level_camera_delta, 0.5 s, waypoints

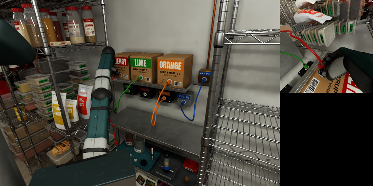R -181 293 1144, 55 73 42, -74 19 64, 14, tips 22 33 123, 25 63 125, 5 62 125. Base. Camera 1513, -2 37 93, 100 4 0

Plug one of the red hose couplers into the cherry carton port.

R506505505501500500486t497528488i496485494m500486494 B500500500
